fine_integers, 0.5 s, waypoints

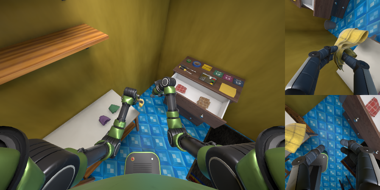R 600 -132 347, 29 -10 -95, 23 -96 17, 40, tips 0 -29 146, 12 28 146, -12 28 146. L 601 42 311, 65 -27 -71, -65 28 -70, 0, tips 0 18 144, 12 5 144, -12 4 144. Base. Head 0 54. Camera 110 -1 1046, 58 0 -81, 0 -100 0
59968,-13197,34698,29511,3853,4158,4014,0,-2922,14555,1151,2785,14646,-1151,2821,14642,60095,4244,31070,-14131,21469,-8762,0,0,1798,14366,1151,545,14390,-1152,374,14395,0,0,0,-8,9479

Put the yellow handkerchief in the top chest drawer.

59881,-13254,34737,29491,3850,4173,4048,0,-2950,14487,1152,2852,14630,-1152,2830,14636,60016,4192,31136,-14124,21463,-8781,0,0,747,13971,1152,1138,14138,-1151,893,14126,3837,-3086,-1915,-8,9488
